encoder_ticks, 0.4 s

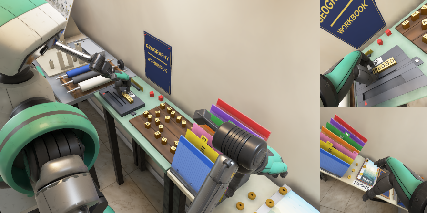R joints -7 64 53 120 75 -97 8, 380 -459 1093, 0 0 -100, 100 0 0, 96, tips 15 -12 123, 21 106 124, 4 106 125, -13 107 122, -28 104 102. L joints 100 79 -119 123 39 -49 69, 455 298 838, -2 1 -100, -100 -6 1, 6, tips 16 -33 124, 16 -62 125, 7 -45 63, -10 -42 56, -22 -41 51. Torso joints 255. Base. Camera 24 -621 1585, 44 63 -64, 82 -58 0
1963,2774,2649,3413,2906,944,2143,96,15,-12,123,21,106,124,4,106,125,-13,107,122,-28,104,102,3184,2949,691,3444,2494,1489,2833,6,16,-33,124,16,-62,125,7,-45,63,-10,-42,56,-22,-41,51,255,0,0,2048

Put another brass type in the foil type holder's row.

1963,2775,2648,3413,2906,944,2144,96,15,-12,123,21,106,124,4,106,125,-13,107,122,-28,104,102,3178,2944,690,3440,2487,1493,2840,0,17,-43,121,17,-52,122,7,-45,63,-10,-42,56,-21,-41,52,255,0,0,2048
